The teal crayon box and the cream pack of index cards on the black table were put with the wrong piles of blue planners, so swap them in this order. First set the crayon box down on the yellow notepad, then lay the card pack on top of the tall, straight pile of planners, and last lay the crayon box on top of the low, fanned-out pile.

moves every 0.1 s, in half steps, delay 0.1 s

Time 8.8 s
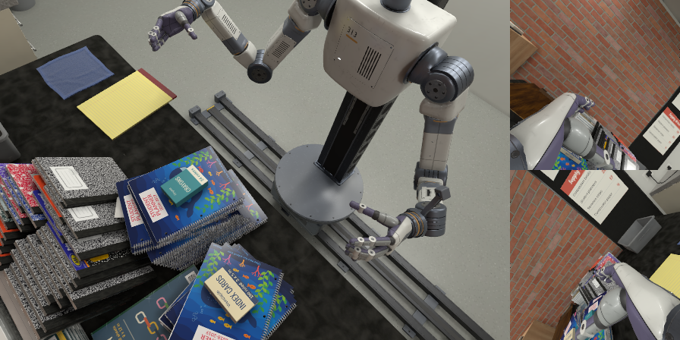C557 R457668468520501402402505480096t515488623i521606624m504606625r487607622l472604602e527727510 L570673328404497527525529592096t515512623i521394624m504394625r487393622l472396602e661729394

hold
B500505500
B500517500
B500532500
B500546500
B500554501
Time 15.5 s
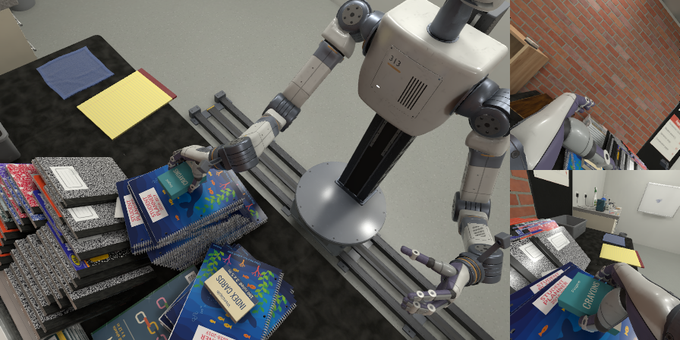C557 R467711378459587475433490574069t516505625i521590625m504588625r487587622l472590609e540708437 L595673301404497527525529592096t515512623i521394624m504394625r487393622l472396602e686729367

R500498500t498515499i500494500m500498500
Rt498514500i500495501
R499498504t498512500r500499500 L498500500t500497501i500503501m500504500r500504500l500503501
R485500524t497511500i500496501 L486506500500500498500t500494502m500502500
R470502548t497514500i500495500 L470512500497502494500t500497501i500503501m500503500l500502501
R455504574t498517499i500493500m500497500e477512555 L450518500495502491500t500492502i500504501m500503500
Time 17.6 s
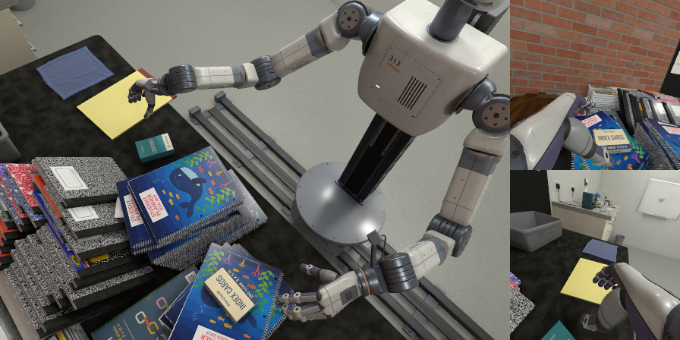C557 R424723449460589477433489573065t515507624i521587626m504587625r488587622l473589609e528710483 L538696301425559531557532576096t515509624i521398625m504398625r487397622l472400605e652716340

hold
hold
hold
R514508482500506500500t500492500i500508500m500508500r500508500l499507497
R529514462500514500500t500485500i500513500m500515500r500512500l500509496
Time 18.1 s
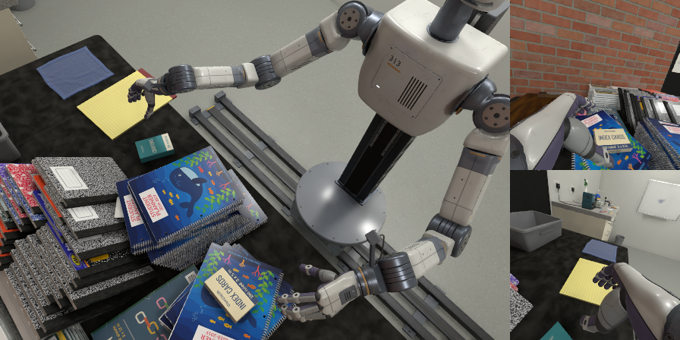C557 R425722449460589478433489573066t515506624i521587626m504587625r488588622l473590609e528710483 L538696301425559531557532576096t515509624i521398625m504398625r487397622l472400605e652716339

R547526440500522498500t501487500r500511500l500510496
R554534431500530498500i500505500r500508500l500506497
R552552431500534498500i500503500l500503498
R543562442500532498500
R528564464500524498500
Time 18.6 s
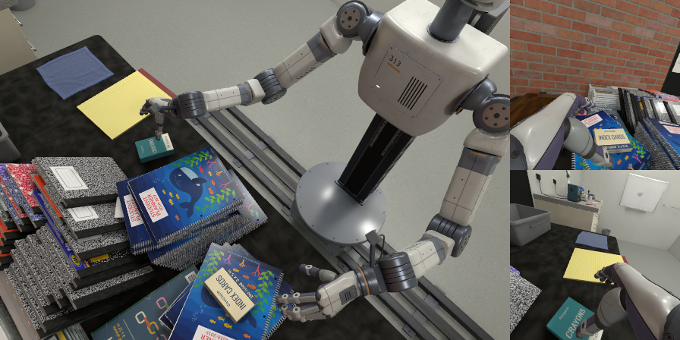C557 R436730435457589486450490586095t515492624i521601626m504602625r488602622l473599605e533714469 L538696300425559531557532576096t515509624i521398625m504398625r487397622l472400605e652716340

R512552486500516500500
R502530498500508500500l499504498
R500512500
hold
Rl499502499
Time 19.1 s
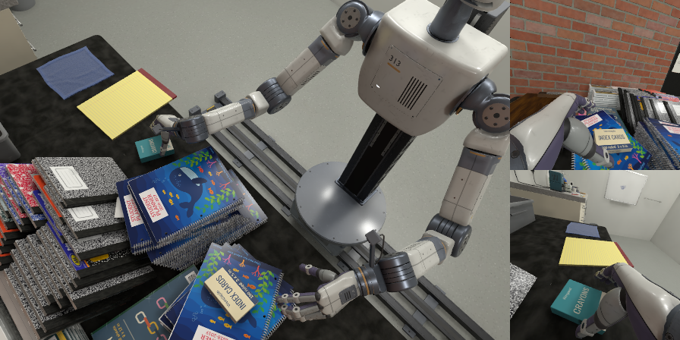C557 R439741430456589491462490592095t515491624i521601626m504602625r488603622l473600604e535715462 L538696301425559531557532576096t515509624i521398625m504398625r487397622l472400605e652716340

R498504500t500503500i500499499m500497500r500497500l499499501
R490520497
R481536492t499508500i500493499m500492500r500491500l500494503
R478540489t499512500i500495499m500488500r500489500l501491504
R481536490t500512500i500495498m500488500r500489500l501491503
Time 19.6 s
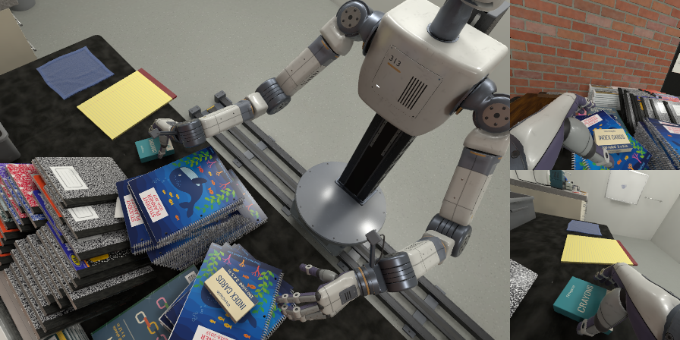C557 R436747429456590492462490592078t515500624i521593626m504594625r488594622l472595607e534714459 L538696301425559531557532576096t515509624i521398625m504398625r487397622l472400605e652716340

R489522495t500505500i500494499m500495500r500496500l500496502
Rt500499500i500497500r500497500l500501500
Rt500503500i501500500r500496500l499496501
Rt500511500i500498500m500497500l500495502
Rt500520500i500493500m500495500l499498501
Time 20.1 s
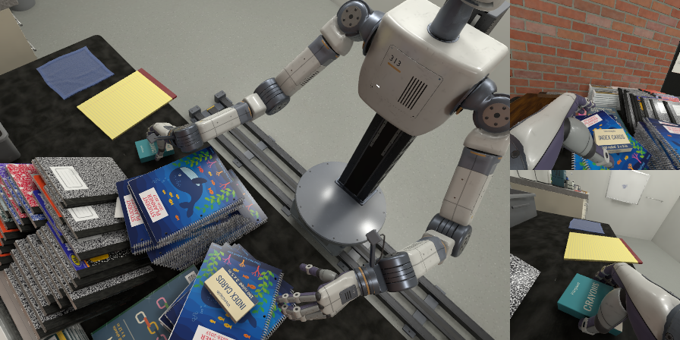C557 R435749429456590492461490592073t516501624i521589625m504588625r488586622l473592608e533713458 L538696301425559531557532576096t515509624i521398625m504398625r487397622l472400605e652716340

Rt500525499i500490500m500494499l500498501
Rt500523499r500497499
R500500500t500521499m500494499r500497500l500498501
R498486502t499519499e493496507
R497466504t499518499i500492500m501495500r500497500
R495446505t499517500l500498501
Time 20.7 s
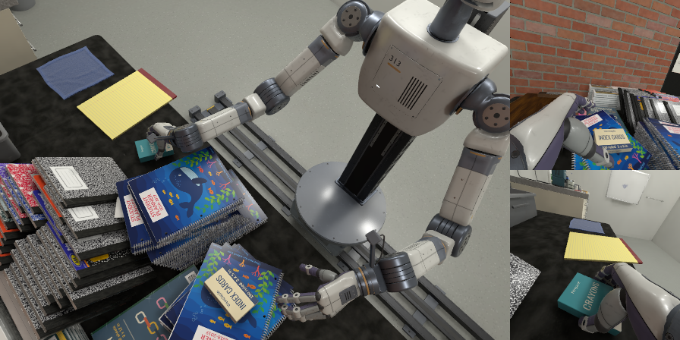C557 R435748429457590492461490592069t517504624i521588625m503587625r488586622l473592608e532712459 L538696300425559531557532576096t515509624i521398625m504398625r487397622l472400605e652716340

R497440506i500493501
R499458504t498516500m500496500
Ri500494500
R500500500t499520499i500492500m500495499
Rt499523498i500491499m500494499
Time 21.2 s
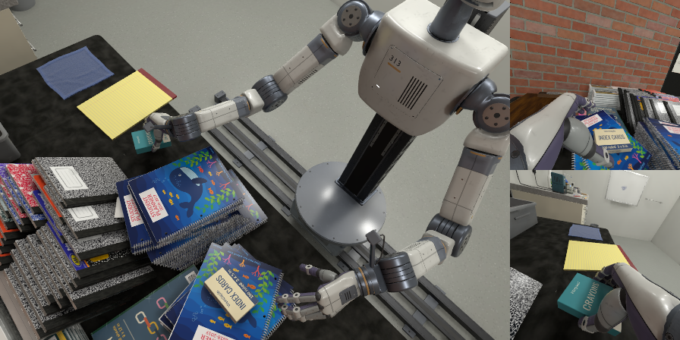C557 R434738430456590491462490592069t516503624i521588626m504587625r487586622l473592608e531711460 L538696300425559531557532576096t515509624i521398625m504398625r487397622l472400605e652716340

R499498504t499522499i500491500 L498500500
R487498528t498521499 L486504500498500498500
R472496554500496500500t498519499i500492500m500495499 L472508502497502494500
R458496580500492500500t498518499i500493500l501499500 L458514503495502491500
R449494595500490500500t498517499 L448518503492504485500
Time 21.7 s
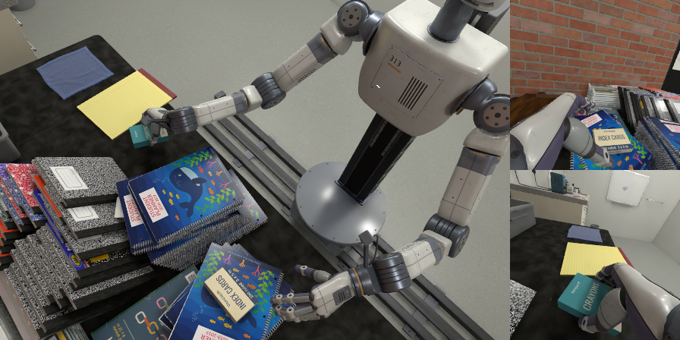C557 R429738440457590490459490591069t516504624i521588625m503587625r487586622l473592608e530711466 L533698301428562530559531575096t515509624i521398625m504398625r487397622l472400605e647714339

R448492601502490500500t498516500m501496500l501497501 L440524502490504481500
R446494603502490500500i500494500l500496501e478482565 L436530500488504481500
R446496601500490500500 L436538502487504479500
R447498605500490500500l500498501 L440544502487506479500
R450510599502490500500t499518499i500494500l500498500 L446548503487504479500
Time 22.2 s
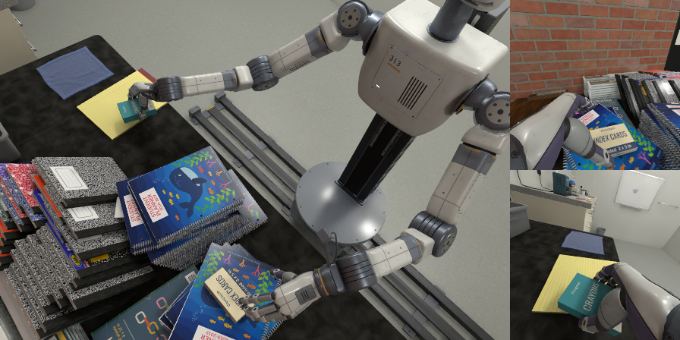C557 R415737467458590487451490586069t516503624i521588625m504587625r487586622l473590609e525707482 L517707301442577526567527569096t515509624i521398625m504398625r487397622l472400605e632706337

R453522595502492500500i500493500 L454554504487504479500
R468538567500494500500l500498501 L464552504490504485500
R481548539l500498501 L472550502493502489500
R492538515 L482542500
R497522504t499512500i500495500m500497500r500498500l500498500 L488532501
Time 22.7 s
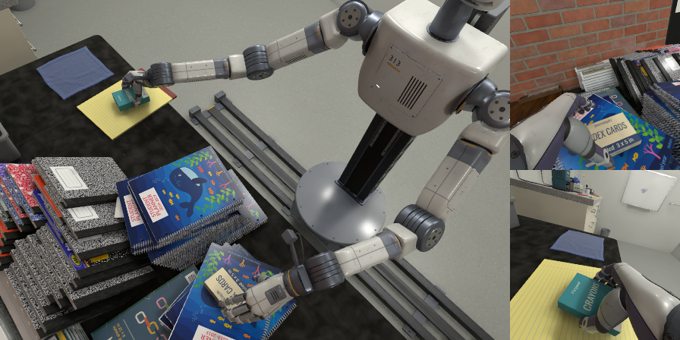C557 R407746482459590485447490584069t516503624i521588625m504587625r487586622l473590609e522702486 L508721302453586521572524565096t515509624i521398625m504398625r487397622l472400605e623702339

Rt499504500i500499500m500499500r500499500l500501500 L496518500
R502502500t500499500i500501500m500501500r500501500l500502500 L498504500500500500500
Rt500497500i500503500m500503500r500504500 L500500500
Rt500496500i500505500m500506500r500506500l500504498
Rt499493500i500509500m500509500r500511500l500505498
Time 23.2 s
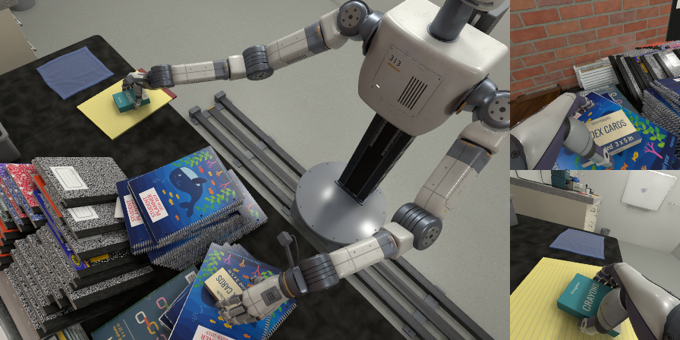C557 R407747482459590485447489584077t516499624i521591625m504590625r487590622l473591608e522702486 L507723302453586521572524565096t515509624i521398625m504398625r487397622l472400605e622702340

Rt499495500i500506500l500506497
Rt499498500l499507497
R502498500t500497500i500505500m500506500r500506500l499507497
R509482505t500497500i500503501m500506500
R515464510i500503500
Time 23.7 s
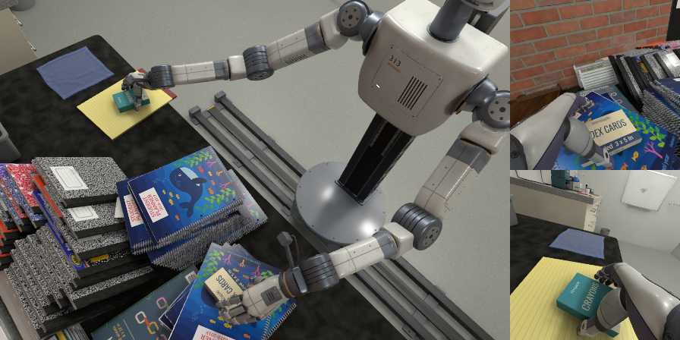C557 R407746483459590486447489584094t515492624i521601625m504601626r487602622l473600605e522703487 L507723302453586521572524565096t515509624i521398625m504398625r487397622l472400605e622702340

R520456512i500501500
R519460510
R513476506
hold
hold
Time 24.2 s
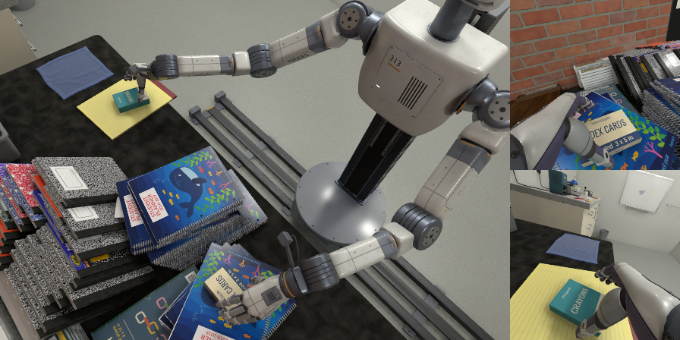C557 R411738485459590486447489584096t515491624i521602625m504602625r487602622l473601604e525705492 L507723302453586521572524565096t515509624i521398625m504398625r487397622l472400605e622702340

R498500500
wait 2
L491518507t500497501m500501500r500502500l500499500
L481538512t500492502i500502501m500502500r500505500l500502501
L478546515t500489500i500509500m500511500r500510500l500510504
L481538512i500510500m500512500r500512500l500508504
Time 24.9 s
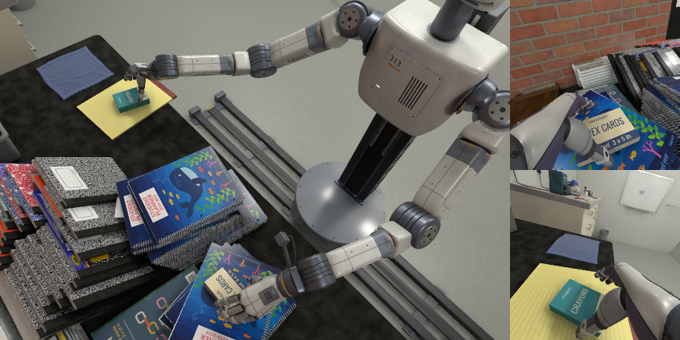C557 R411738485459590486447489584096t515491624i521602625m504602625r487602622l473601604e525705492 L506727303453586522573524565093t515506625i521398625m504398625r488399622l472400605e621703341

L491520507t500494499i500508499m500511500r500505500l500506503
Lt500508499i500501499m500505500r500504500
Lt500502501i500499500m500501500r500504500l500499500
Lt499489501i500502501l500501500
Lt500487501m500501500r500501500l500501500
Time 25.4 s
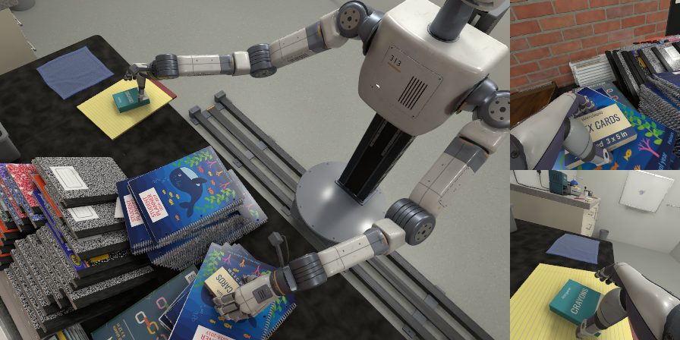C557 R411738485459590486447489584096t515491624i521602625m504602625r487602622l473601604e525705492 L503732304453586521573524565079t515503625i521407625m504410625r488412622l473407608e619703343

L500502500t500489500i500503500r500501500l500505502
Lt500490500i500503500
L500498500t499489500i500504500m500503500
L502484502t499487500r500502500l500501500
L504466503t498485500i500504500r500502500
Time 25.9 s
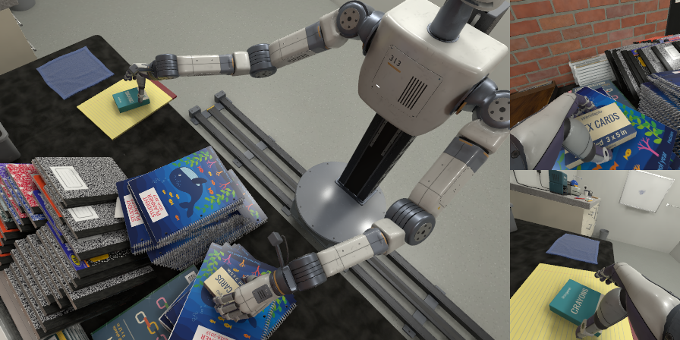C557 R411738485459590486447489584096t515491624i521602625m504602625r487602622l473601604e525705492 L503732305453586521573524564075t516500625i521409626m504410625r488412622l473407608e619703343

L504446503t498484500i500505500l500501500
L505440505t498483500i500506500m500503499r500503500
L504456503t498482500m500504500
Lt497481500i500507501
Lt497479500
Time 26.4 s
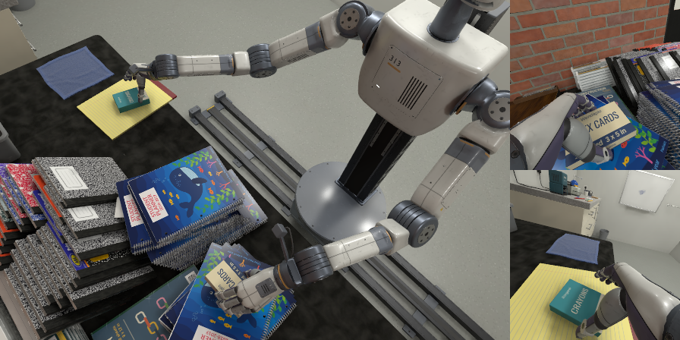C557 R411738485459590485447489584096t515491624i521602625m504602625r487602622l473601604e525705492 L505721306453586521572524565074t517499625i521410625m504411625r487412622l473409609e620702341

Lt497478500i500508501r501503500
L497496504t497477499m501504499
L489486526
L478476549500500498500
L467470573499500494500
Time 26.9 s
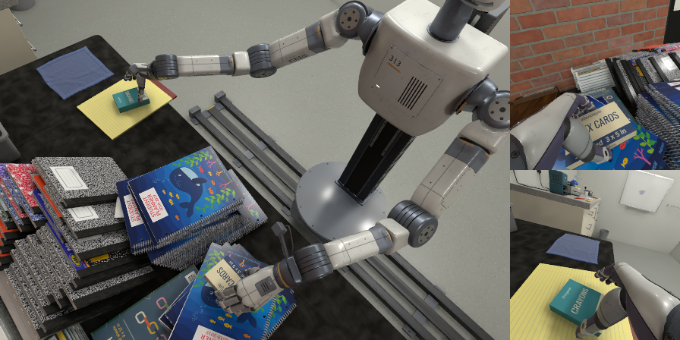C557 R411738485459590486447489584096t515491624i521602625m504602625r487602622l473601604e525705492 L503719309453586522572523565073t516499625i520410626m504411625r488412622l473409608e618702343

L459468588499500494500t496477499
L454472599501500494500
L454480600501500494500e459484527
L451484605501500494500e463470511
L454490600501500494500e464460501
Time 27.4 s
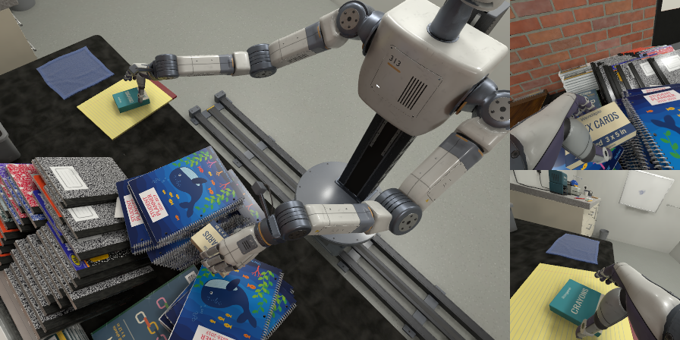C557 R411738485459590486447489584096t515491624i521602625m504602625r487602622l473601604e525705492 L492713333458588522574519565073t516499625i520410626m504411625r488412622l473409608e608699350

L454492600501500494500e460452505
L454494600501500492500e455446514
L453496605499502492500e450440520
L454502602499502494500e449440529
L458512596501500494500e450442538
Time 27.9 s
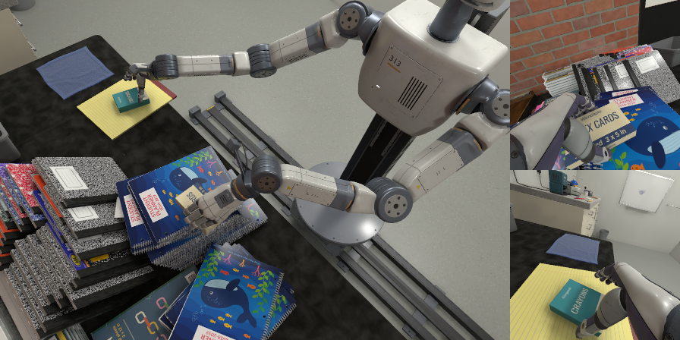C557 R411738485459590486447489584096t515491624i521602625m504602625r487602622l473601604e525705492 L480712360464591522575514565073t516499625i520410626m504411625r488412622l473409608e596684354

Re499496508 L461524588e452446550
L470538562500500496500e466464547
L484544534500500498500e480480531
L494536515e492490513
L499520504t496483500i501506500m500503500e497494504
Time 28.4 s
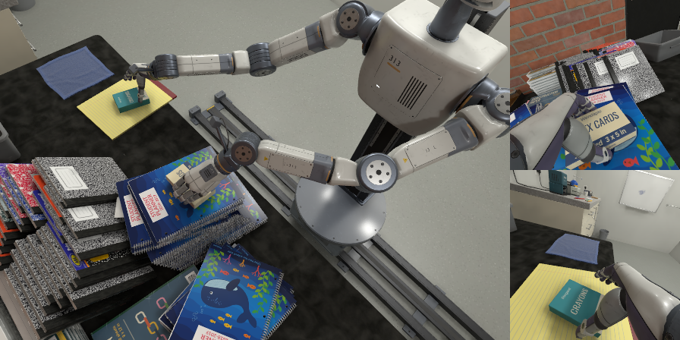C557 R411738485459590486447489584096t515491624i521602625m504602625r487602622l473601604e525705493 L472720377467592522575512565073t516499625i520410626m504411625r488412622l473409608e588676364

L500510502t499494500i500502500m500501500r500501500e498494500
Lt500501500i500499500m500499500r500499500l500499500e500492498
L500502500t500503500i500497500m500497500r500496500l500497499
Lt499505500i500496500m500495500r500494500l500496498
Lt499509499i500492500m500488500r500486500l500490496
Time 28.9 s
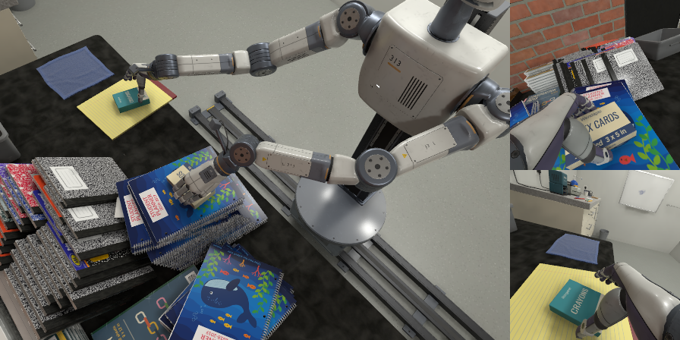C557 R411738485459590486447489584096t515491624i521602625m504602625r487602622l473601604e525705493 L472722377467592522575512565078t517501624i521408626m504409625r488410622l473407608e588674364

Lt498510498i500494500l499492496
Lt498508498i500495500l499493497
Li500497499l499496498
Lt499502499
Lt499500499l499498499
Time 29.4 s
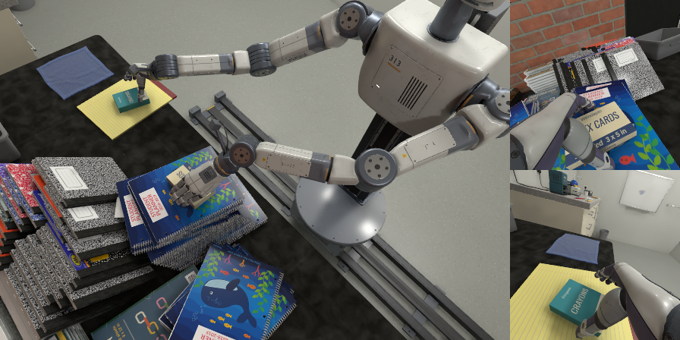C557 R411738485459590486447489584096t515491624i521602625m504602625r487602622l473601604e525705493 L472722377467592522575511565096t515512623i521400626m504398625r488397622l473400605e588675364

Lt500499500
Lt500496501
Lt500494502
Lt500493502
R498504498t500504500i500497500m500496500r500497500l500498501 L500496500
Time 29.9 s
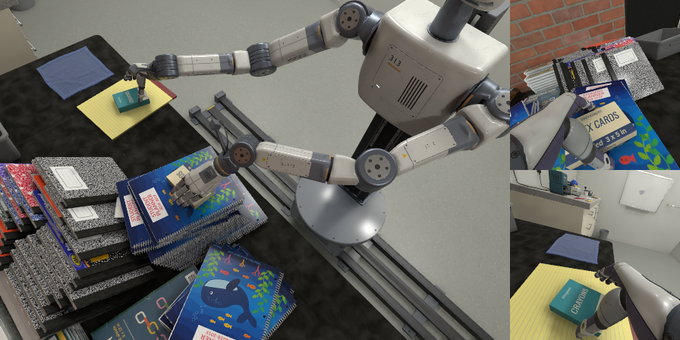C557 R411738485459590486447489584096t515491624i521602625m504602625r487602622l473601604e525705493 L472722377467592522575511565094t515509623i521402627m504398625r488397622l472399604e588675364

R489520493500504500500 L505478495e503484479
R482538486498508502500t500508500i500492500m500491500r500492500l500494503 L515456488t500500501e509468457
R480544482498510502500t500512500i500489500m500488500r500489500l500490504 L533436478t500503500e522466433
R482538486498508502500t500511500i500489500m500489500r500489500l499496502 L551426471500498500500e538462417
R491522491t500505501i500499500m500499500r500495500l500497501 L572440463500496500500e547468409
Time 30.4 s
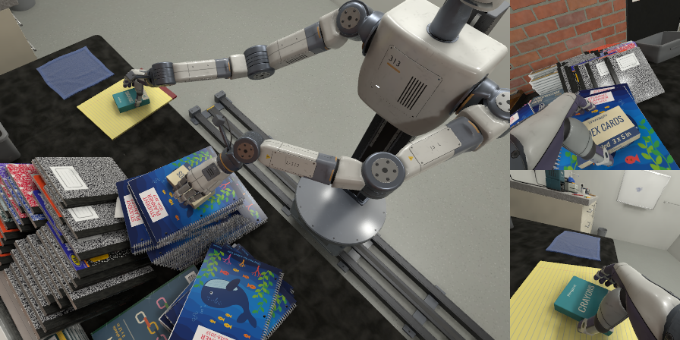C557 R407746482458590487451490587074t515502624i521591626m504591625r487592622l473592608e521702485 L477712374466592522575512565092t515507624i521402627m504398625r488397622l472399604e592668351

R498510498500502500500t500509501i500499501m500501500r500498500l500498501 L590458459500494500500t500501500e563482405
Rt500518500i500495501m500499500l500499500 L599474455502492500500e571494410
Rt500521499i500492500m500497499l499496501 L601482455502492498500e578498418
Rt500520499i500491500m500496500r500497500l499495502 L599484455500492498500e580498428
Ri500489500m500495500l500494502 L599484457500492498500e579496436
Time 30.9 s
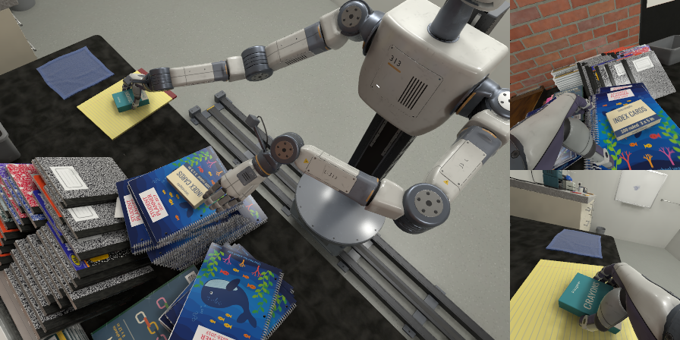C557 R406747481457589487452490587070t516506625i521591626m504590625r487589622l473593608e521702484 L501702363464591520570512570093t515508624i521402627m504398625r488397622l472399604e610665329

Rt499519499m500494500 L601484455502492498500e581494441
R500502500m500495500l500495502 L601486455502492498500e584492447
R502486498t498520498r500497500 L599486455500492498500e587492453
R503466496 L599484455500492500500e590490459
R503446496l501498501 L601482455500492500500
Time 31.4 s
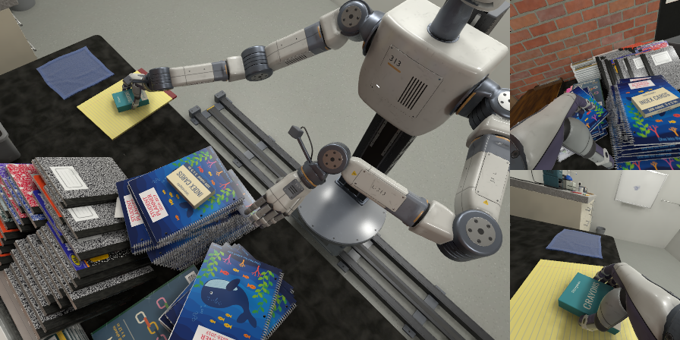C557 R407746481458590487452490587069t517506625i521590626m503589626r487588622l472591609e521702484 L527698351463592517565512575093t515508624i521402627m504398625r488397622l472399604e633663315

R503440496 L603482455500492500500
R503458496 L603484455500492498500
R502484498 L601484455502490498500e604484481
L599484455502490498500e609478486
L599484455500492500500
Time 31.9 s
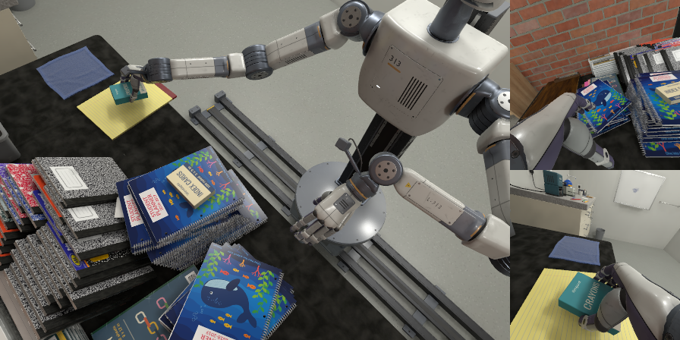C557 R407736480457589487453490587069t517505625i521590626m503589626r487588622l473591608e521702486 L554694339462591514558512581093t515508624i521402627m504398625r488397622l472399604e661660309

L599484455500492500500
Rt497520498i500491500m501497499r501497500l500499500 L597484458500492498500
L584486463
L565490472500498500500
L536494483
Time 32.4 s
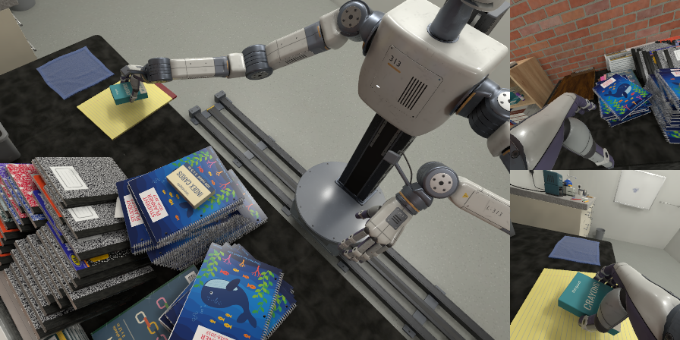C557 R407736480457589487453490587069t517505624i521589626m504588625r488587622l473591609e521702486 L578690328461592511553512584093t515508624i521402627m504398625r488397622l472399604e689656312

Rt496519499i500493500m500498500r500498500l500501500
hold
Rt496518499i500494500
R501496496t498517499r500498500
R513488476500498500500
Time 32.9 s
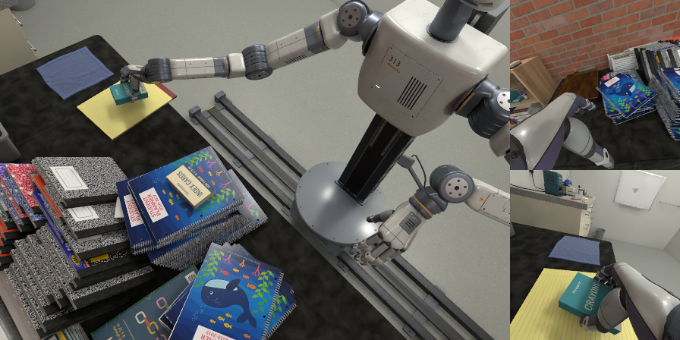C557 R407736480457589487453490587070t514505624i520589626m504589625r487588622l473592608e521702486 L581689327461591511553512584093t515508624i521402627m504398625r488397622l472399604e691656313

R526478452500494500500
R540470433500490502500t500516500r500498500
R546462420500486502500
R549460411500482502500m500498500
R549458411502480502500t500517499
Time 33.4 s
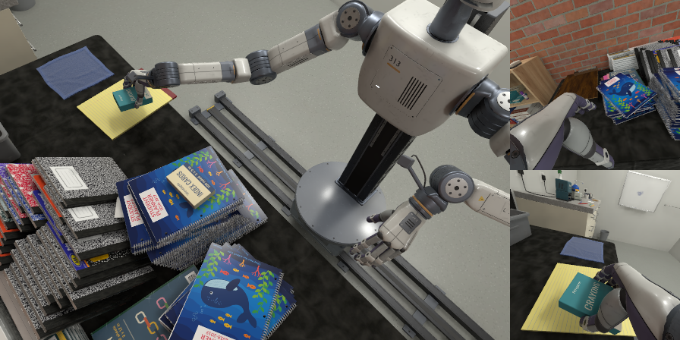C557 R415730467457589484447489584070t515505624i520589625m504589625r487588622l473592608e525707484 L581689327461592511553512584093t515508624i521402627m504398625r488397622l472399604e691656313

R551460411502478502500t500520499i501492501m500497500e513514492
R551458409500476502500t500521499i501491501m500496500e509510491
R551460409500476500500
R549462409500476500500i500490500
R549462411500478502500
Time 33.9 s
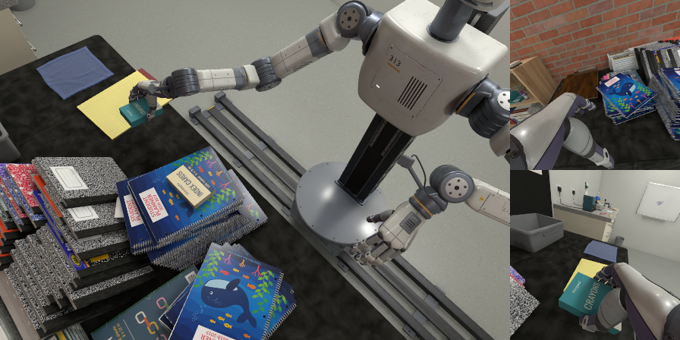C557 R430719440460589477430487570069t516506625i521590626m504589625r487588622l473592608e529711479 L581689327461592511553512584093t515508624i521402627m504398625r488397622l472399604e691656313

R551464409502478502500
R551464409502476502500e500500472
R551466407500476502500e498498470
R551472409500476502500e502500466
R551476405500476502500e505500459
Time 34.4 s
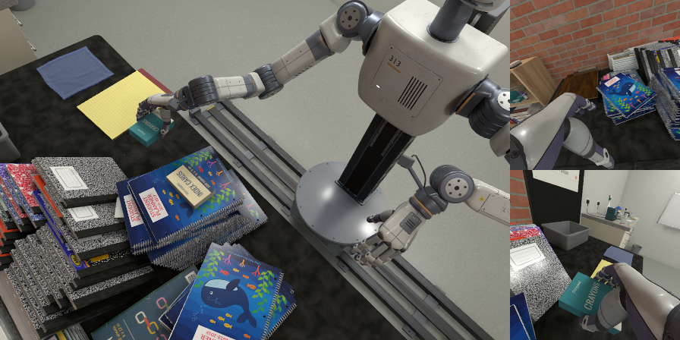C557 R443710416464588470417485554069t516506625i521590626m504589625r487588622l473592608e529712471 L581689327461592511553512584093t515508624i521402627m504398625r488397622l472399604e691656313

R553482405500478502500e505498459
R554486402500478502500
R553492407502476502500
R553494405502476502500
R553496405500478502500
